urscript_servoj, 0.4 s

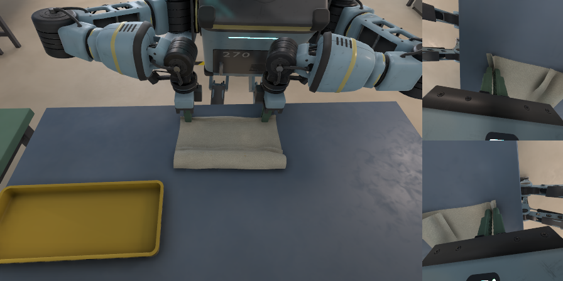R joints 138 54 -98 139 98 -86 -8, 356 -201 13, 0 1 -100, -100 -3 0, 6. L joints 131 20 -91 126 97 -87 17, 348 34 13, 0 0 -100, 100 3 0, 5. Torso joints 305. Base. Camera 840 -121 557, -59 -1 -81, -3 100 1
servoj([2.4020, 0.9466, -1.7086, 2.4220, 1.7143, -1.4942, -0.1440]) # right
rq_move(242) # right
servoj([2.2939, 0.3526, -1.5835, 2.1954, 1.6910, -1.5213, 0.3005]) # left
rq_move(243) # left
set_torso([0.305])
set_base([0.000, 0.000, 0.0000])

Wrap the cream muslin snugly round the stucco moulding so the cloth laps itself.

servoj([2.3942, 0.9437, -1.7128, 2.4099, 1.7046, -1.4916, -0.1532]) # right
rq_move(254) # right
servoj([2.2880, 0.3570, -1.5891, 2.1864, 1.6823, -1.5202, 0.2869]) # left
rq_move(254) # left
